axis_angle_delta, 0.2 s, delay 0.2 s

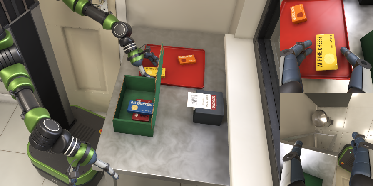R 527 -386 65, 33 -11 -94, -84 -48 -24, 126, tips 0 -75 146, 12 74 147, -12 74 147. L 469 198 25, 66 26 -71, 26 -96 -11, 75, tips 0 47 146, 12 -45 146, -12 -45 146. Base. Camera 860 -677 985, -31 57 -76, 89 46 -1

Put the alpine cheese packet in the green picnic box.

right rotation: -0.81 0.58 -0.01 0.1; index: 0.0 0.0 0.0; middle: 0.0 0.0 0.0
left position: 0.1 0.0 -0.2; rotation: 0.84 0.55 0.05 0.2; gripper: 4.7; thumb: 0.0 -1.3 -0.1; index: 0.0 1.4 0.0; middle: 0.0 1.3 0.0
base: 0.0 0.0 0.0
